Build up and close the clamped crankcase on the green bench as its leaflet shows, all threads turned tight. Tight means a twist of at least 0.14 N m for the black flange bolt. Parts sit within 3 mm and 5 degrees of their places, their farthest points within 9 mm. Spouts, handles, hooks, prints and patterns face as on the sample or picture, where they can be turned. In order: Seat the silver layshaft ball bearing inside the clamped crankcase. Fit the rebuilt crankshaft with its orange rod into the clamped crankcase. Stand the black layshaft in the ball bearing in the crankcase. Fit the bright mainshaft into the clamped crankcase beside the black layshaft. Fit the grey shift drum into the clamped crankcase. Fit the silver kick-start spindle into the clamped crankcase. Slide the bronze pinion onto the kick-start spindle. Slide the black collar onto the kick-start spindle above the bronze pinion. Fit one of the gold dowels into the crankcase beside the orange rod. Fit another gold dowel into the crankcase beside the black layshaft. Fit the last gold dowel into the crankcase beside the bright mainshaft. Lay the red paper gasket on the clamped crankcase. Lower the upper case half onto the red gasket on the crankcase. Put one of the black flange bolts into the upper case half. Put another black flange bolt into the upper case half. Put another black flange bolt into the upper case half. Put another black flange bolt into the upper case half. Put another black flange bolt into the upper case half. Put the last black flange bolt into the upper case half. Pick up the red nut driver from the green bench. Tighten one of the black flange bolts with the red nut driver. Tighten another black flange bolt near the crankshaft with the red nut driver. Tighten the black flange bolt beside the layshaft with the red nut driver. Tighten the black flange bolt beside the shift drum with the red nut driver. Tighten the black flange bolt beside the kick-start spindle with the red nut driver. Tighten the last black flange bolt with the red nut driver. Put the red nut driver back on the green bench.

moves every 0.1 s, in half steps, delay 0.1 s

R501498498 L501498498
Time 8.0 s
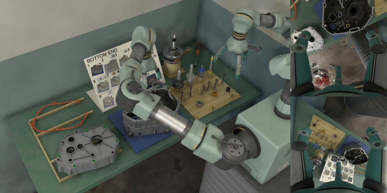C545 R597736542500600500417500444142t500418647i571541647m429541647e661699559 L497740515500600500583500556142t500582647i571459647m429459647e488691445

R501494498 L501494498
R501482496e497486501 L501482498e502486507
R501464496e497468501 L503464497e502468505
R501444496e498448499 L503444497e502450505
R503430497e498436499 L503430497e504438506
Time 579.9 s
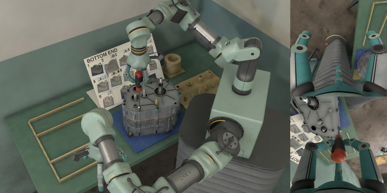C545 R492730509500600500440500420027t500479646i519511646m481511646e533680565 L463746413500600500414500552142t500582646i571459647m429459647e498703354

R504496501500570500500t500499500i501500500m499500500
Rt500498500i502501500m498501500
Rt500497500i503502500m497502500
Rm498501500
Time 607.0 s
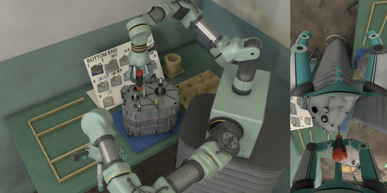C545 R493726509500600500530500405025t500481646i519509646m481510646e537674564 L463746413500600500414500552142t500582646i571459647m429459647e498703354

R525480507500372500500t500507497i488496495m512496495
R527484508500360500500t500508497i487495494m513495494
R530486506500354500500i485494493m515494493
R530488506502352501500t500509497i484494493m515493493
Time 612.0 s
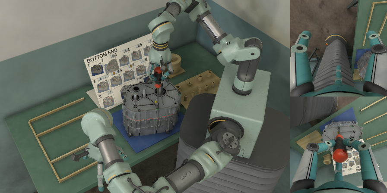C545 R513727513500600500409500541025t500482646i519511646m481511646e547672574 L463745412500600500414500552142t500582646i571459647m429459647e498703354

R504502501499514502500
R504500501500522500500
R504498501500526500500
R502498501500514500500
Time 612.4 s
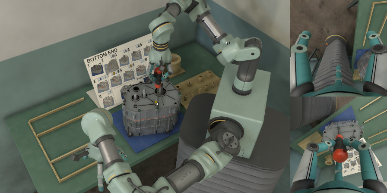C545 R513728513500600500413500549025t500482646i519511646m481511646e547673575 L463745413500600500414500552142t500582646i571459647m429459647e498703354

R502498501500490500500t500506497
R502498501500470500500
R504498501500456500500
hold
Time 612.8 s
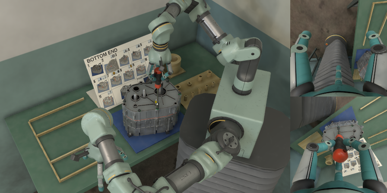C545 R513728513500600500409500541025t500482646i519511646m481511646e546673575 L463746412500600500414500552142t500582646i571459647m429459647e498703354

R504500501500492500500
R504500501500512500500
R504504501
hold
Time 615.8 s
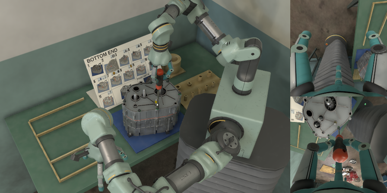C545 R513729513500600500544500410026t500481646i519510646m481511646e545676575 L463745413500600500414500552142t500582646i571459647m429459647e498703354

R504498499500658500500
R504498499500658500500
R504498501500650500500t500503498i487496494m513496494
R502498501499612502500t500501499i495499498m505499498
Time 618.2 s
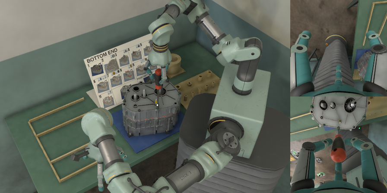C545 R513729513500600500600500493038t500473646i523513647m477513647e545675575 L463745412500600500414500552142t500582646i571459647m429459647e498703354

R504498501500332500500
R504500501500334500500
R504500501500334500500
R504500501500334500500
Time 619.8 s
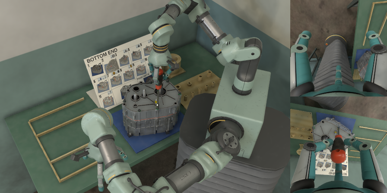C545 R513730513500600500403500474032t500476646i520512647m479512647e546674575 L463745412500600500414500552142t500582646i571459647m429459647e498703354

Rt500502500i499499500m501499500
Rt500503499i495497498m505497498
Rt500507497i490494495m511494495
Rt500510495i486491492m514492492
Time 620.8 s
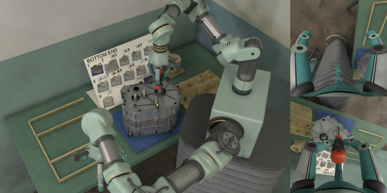C545 R513730513500600500406500467027t500478646i519510646m481511646e546674575 L463745413500600500414500552142t500582646i571459647m429459647e498703354

R502496501500640500500
R504496501500658500500e501498498
R504496501499664502500
R504496501499666502500
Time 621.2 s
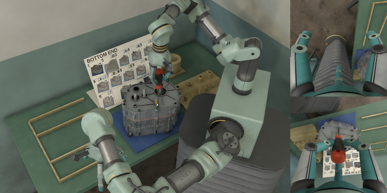C545 R513730513500600500403500526027t500478646i519510646m481511646e546674575 L463746412500600500414500552142t500582646i571459647m429459647e498703354

R504496501499666502500
R504496501500666500500
R504496501500668500500
R504496501500668500500
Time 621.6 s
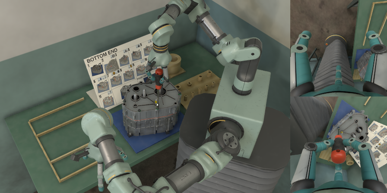C545 R513730513500600500459500591027t500478646i519510646m481511646e546674575 L463745412500600500414500552142t500582646i571459647m429459647e498703354

R504496501500668500500
R504496501499668502500
R504496501499666502500
R504498501499666502500i486494494
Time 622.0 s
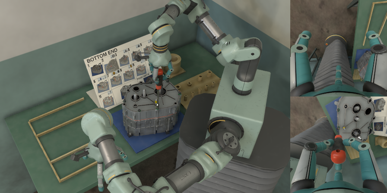C545 R513730513500600500546500589027t500478646i519510646m481511646e545675575 L463745412500600500414500552142t500582646i571459647m429459647e498703354

R504498501500666500500
R504496501500668500500e498500499
R502496501500668500500
R502496501500668500500
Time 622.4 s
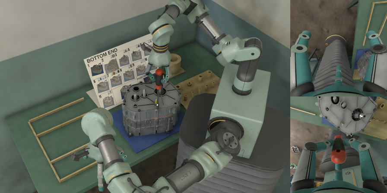C545 R513730513500600500600500509027t500478646i519511646m481511646e545675575 L463745413500600500414500552142t500582646i571459647m429459647e498703354

R502498501499668502500
R504498501499666502500
R504498501499666502500
R504496501500666500500
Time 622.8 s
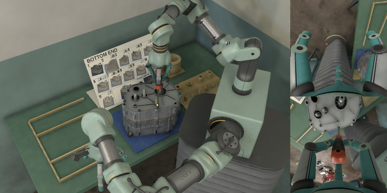C545 R513730513500600500569500428027t500478646i519511646m481511646e545676576 L463746412500600500414500552142t500582646i571459647m429459647e498703354

R504496501498668499500
R504496501498668499500
R504496501500668500500
R504496501500660500500t500507498i489495496m510494496e498502499
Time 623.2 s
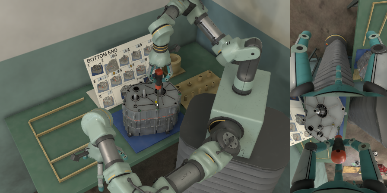C545 R513730513500600500498500400027t500478646i519511646m481511646e544677576 L463746412500600500414500552142t500582646i571459647m429459647e498703354

R504496501500618500500t500502500i496498499m503498499
Rt500499500i501500500m499500500
Rt500498500i502501500m498501500
R502498501t500497499i502502499m498501499
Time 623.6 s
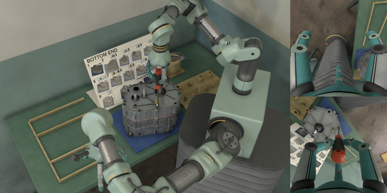C545 R513730513500600500433500426030t500477646i520511647m480511647e544677576 L463745412500600500414500552142t500582646i571459647m429459647e498703354

hold
Rt500500499i501501500m499501500
Rt500500501i502501500m498501500
R504498501500492500500t500499501m498501501
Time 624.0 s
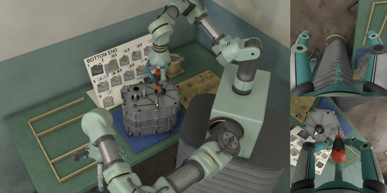C545 R513730513500600500431500428034t500475645i521512646m478512646e544677576 L463745412500600500414500552142t500582646i571459647m429459647e498703354

R504498501500452500500
R504498501500402500500
R504498501500362500500t500499500
R504498501500344500500
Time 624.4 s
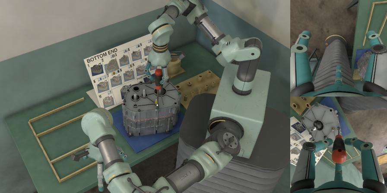C545 R513730513500600500455500411037t500474646i523513646m477513647e544677576 L463745412500600500414500552142t500582646i571459647m429459647e498703354

R504498501500336500500
R504498501500334500500
R504498501500332500500
R504498501499332502500
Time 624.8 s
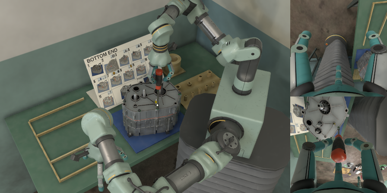C545 R513730513501600500539500408038t500473646i523513646m477513647e545676575 L463745412500600500414500552142t500582646i571459647m429459647e498703354

R504498501499332502500
R504498501500334500500
R504498501500334500500
R502498501500334500500
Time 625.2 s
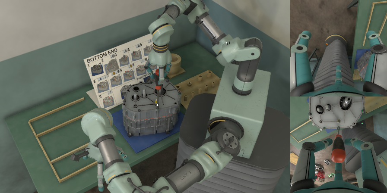C545 R513730513500600500599500484038t500473646i523513646m477513647e545675575 L463745413500600500414500552142t500582646i571459647m429459647e498703354

R502498501500332500500
R502498501500332500500
R504498501500332500500
R504498501499332502500
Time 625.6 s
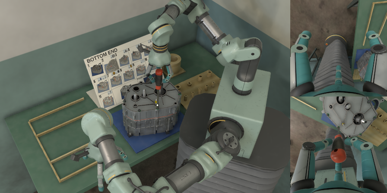C545 R513730513501600500574500567038t500473646i523513646m477513647e545675575 L463746412500600500414500552142t500582646i571459647m429459647e498703354

R504498501499332502500
R504498501500332500500
R504498501500334500500
R504498501500334500500
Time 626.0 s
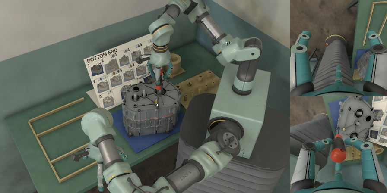C545 R513730513500600500505500600038t500473646i523513646m477513647e546675575 L463745413500600500414500552142t500582646i571459647m429459647e498703354

R504498501500332500500
R504498501500332500500
R504498501500332500500
R502500501500332500500
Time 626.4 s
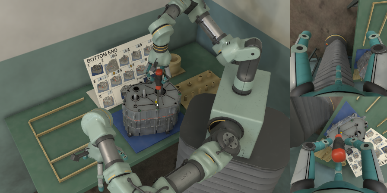C545 R513730513500600500418500558038t500473646i523513646m477513647e546674575 L463745412500600500414500552142t500582646i571459647m429459647e498703354

R502500501500332500500
R502500501500340500500t500504501i497499501m504498500
R504498501500382500500i497498501m505498500
Rt500505500i496498500m505497500
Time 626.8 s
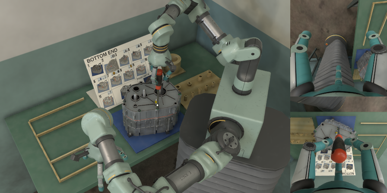C545 R513730513500600500403500477033t500476647i521512647m479512647e546674575 L463746412500600500414500552142t500582646i571459647m429459647e498703354

Rm502499499
Rt500506497i494496497m506497497
Rt500509496i489493495m511494495
Rt500512495i486492493m514492493
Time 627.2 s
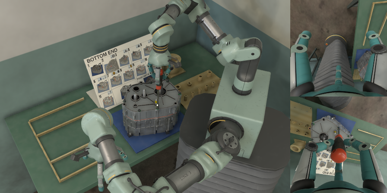C545 R513730513500600500406500466029t500478646i520512646m481511646e546674575 L463745413500600500414500552142t500582646i571459647m429459647e498703354

hold
hold
R502498501500550500500t500509497i490493495m511493495
R502496501500598500500t500507497i492495496m509494496
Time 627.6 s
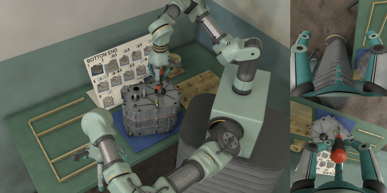C545 R513730513500600500405500469027t500479646i519511646m482511646e546674575 L463745413500600500414500552142t500582646i571459647m429459647e498703354

R502496501500640500500e501496498
R504496501499658502500i491495496
R504496501499664502500t500509496i489494495m511493494
R504496501499666502500t500510496i488493494m512492494
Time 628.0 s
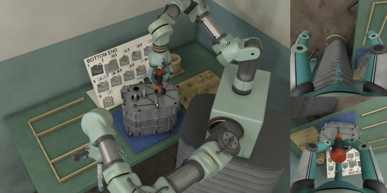C545 R513730513500600500406500535028t500478646i519511646m481511646e546674575 L463745413500600500414500552142t500582646i571459647m429459647e498703354

R504496501500668500500i487493494m513491494
R504496501500668500500
R504496501500668500500t500510496
R504496501499668502500
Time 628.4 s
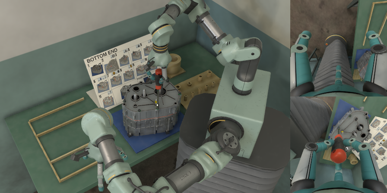C545 R513730513500600500469500595027t500479646i519511646m482511646e546674575 L463745413500600500414500552142t500582646i571459647m429459647e498703354

R504496499499668502500
R504496501499668502500
R504496501500668500500
R502496501500666500500
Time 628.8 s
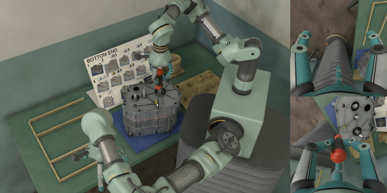C545 R513730513500600500564500577027t500479646i519511646m482511646e546675575 L463745412500600500414500552142t500582646i571459647m429459647e498703354

R502496501500666500500
R502496501500668500500
R504498501500668500500e498500499
R504498501499668502500
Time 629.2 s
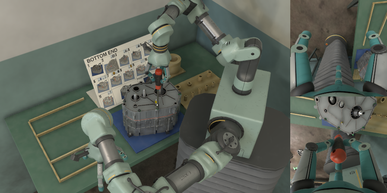C545 R513730513500600500600500498027t500479646i519511646m482511646e545676575 L463746412500600500414500552142t500582646i571459647m429459647e498703354

R504498501499668502500
R504496501500668500500
R504496501500668500500
R504496501500668500500
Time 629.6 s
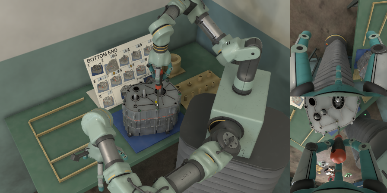C545 R513730513500600500569500428027t500479646i519511646m482511646e545675576 L463745412500600500414500552142t500582646i571459647m429459647e498703354

R504496499500666500500
R504496499500666500500
R504496501500666500500
R504498501500660500500t500508497i491495496m510493495
